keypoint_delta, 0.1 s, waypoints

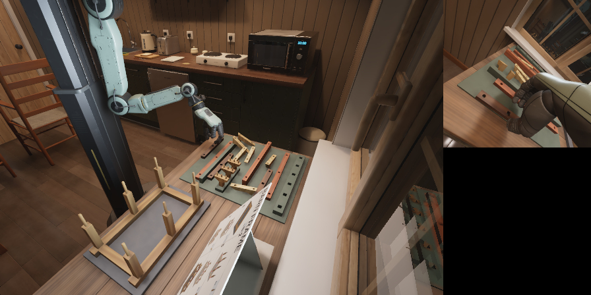R -57 576 908, -6 100 -8, 86 1 -51, 38, tips 20 28 149, 31 84 150, 8 85 150, -13 48 80. Base. Camera 594, -1 57 82, 100 2 0

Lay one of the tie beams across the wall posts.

R502501499497500503505500498t500500500i500501500m499500500r500500501 B500500500
